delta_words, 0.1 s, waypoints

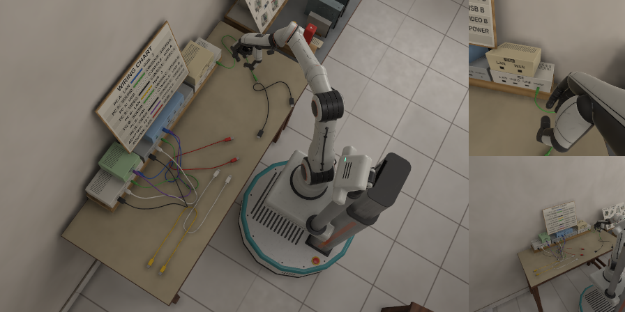R 137 1886 1091, -30 89 -34, -77 -1 64, 9, tips 24 45 154, 25 88 157, 9 62 105, -14 57 94, -30 55 85. Base. Camera 1973, 5 94 33, 100 -6 0

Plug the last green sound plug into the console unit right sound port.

R right 10 down 2 tipnear 1 ccw 10 close 1t500500500i500499500m500500500r500500500l500500500 B500499500
